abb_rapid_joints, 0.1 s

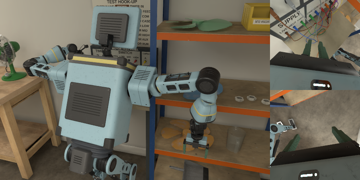R joints 51 115 -97 125 -126 19 -146, 103 -545 713, 0 -1 -100, 0 -100 1, 110. L joints 130 89 -84 123 110 -63 -15, 454 332 1047, 43 -51 -74, -76 -65 1, 24. Torso joints 382. Base. Camera -914 -599 1611, 83 35 -44, 37 -93 -3
T_ROB_R: MoveAbsJ [50.5,115.2,-97.2,124.8,-125.7,18.9,-146.5], vmax, fine, tool0;
T_ROB_R: g_MoveTo 110.0;
T_ROB_L: MoveAbsJ [129.6,88.8,-84.0,122.6,110.4,-63.2,-15.4], vmax, fine, tool0;
T_ROB_L: g_MoveTo 23.7;
Set_torso [381.8];
Set_base [0.0,0.0,0.0];

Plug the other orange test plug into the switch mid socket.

T_ROB_R: MoveAbsJ [50.5,115.2,-97.2,124.8,-125.7,19.0,-146.5], vmax, fine, tool0;
T_ROB_L: MoveAbsJ [125.5,88.8,-85.1,116.3,123.1,-68.3,-42.5], vmax, fine, tool0;
